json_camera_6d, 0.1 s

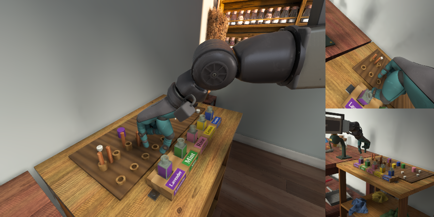R -21 92 368, 1 90 44, -89 -19 42, 13, tips 15 25 122, 16 71 123, 7 34 75, -8 29 70, -17 30 61. Camera 367, -2 -89 -46
{"arm": {"position": [-0.021, 0.092, 0.368], "rotation": [-0.461, 0.391, -0.797, -0.887, -0.192, 0.419], "gripper": 0.013, "thumb": [0.015, 0.025, 0.122], "index": [0.016, 0.071, 0.123], "middle": [0.007, 0.034, 0.075], "ring": [-0.008, 0.029, 0.070], "little": [-0.017, 0.030, 0.061]}}

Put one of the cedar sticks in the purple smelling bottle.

{"arm": {"position": [-0.067, 0.086, 0.375], "rotation": [-0.316, 0.417, -0.852, -0.949, -0.125, 0.291], "gripper": 0.014, "thumb": [0.015, 0.024, 0.122], "index": [0.015, 0.071, 0.123], "middle": [0.006, 0.035, 0.084], "ring": [-0.008, 0.030, 0.073], "little": [-0.018, 0.032, 0.069]}}
